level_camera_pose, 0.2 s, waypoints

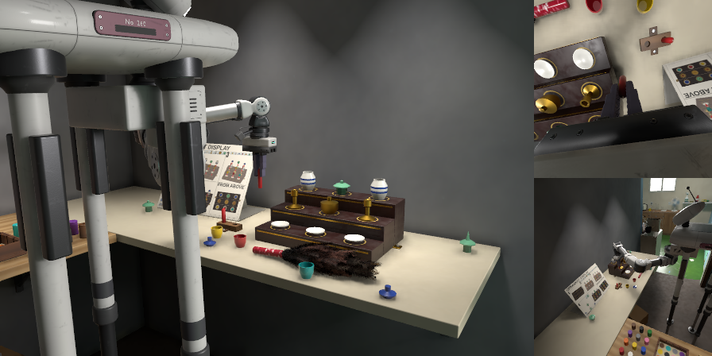R -30 279 1483, -1 100 0, -82 0 57, 12. Base. Camera 485, 0 20 98, 100 2 0
R493570621499600500418500557012 B500500500

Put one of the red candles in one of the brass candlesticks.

R515564616500600500418500557000
